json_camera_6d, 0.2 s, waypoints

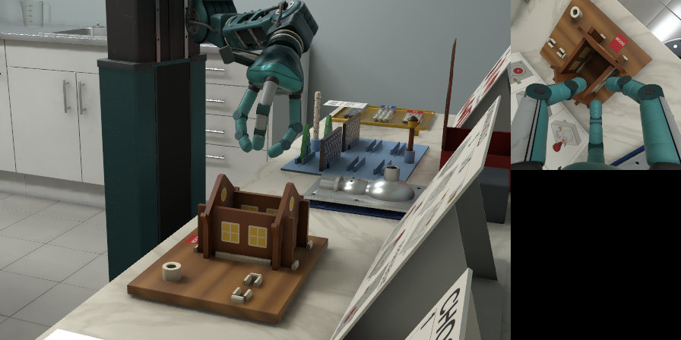R 8 -41 1036, -23 97 -12, 10 15 98, 31, tips 0 -24 152, 21 12 152, -21 12 152. Base. Camera 1234, 2 -96 -29
{"arm": {"position": [0.008, -0.041, 1.036], "rotation": [-0.967, -0.216, 0.133, 0.102, 0.148, 0.984], "gripper": 0.031, "thumb": [0.000, -0.024, 0.152], "index": [0.021, 0.012, 0.152], "middle": [-0.021, 0.012, 0.152]}, "base": [0.000, 0.000, 0.000]}

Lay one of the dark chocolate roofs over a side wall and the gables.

{"arm": {"position": [0.047, -0.049, 1.074], "rotation": [-0.970, -0.242, 0.010, -0.004, 0.056, 0.998], "gripper": 0.031, "thumb": [0.000, -0.024, 0.152], "index": [0.021, 0.012, 0.152], "middle": [-0.021, 0.012, 0.152]}, "base": [0.000, 0.000, 0.000]}
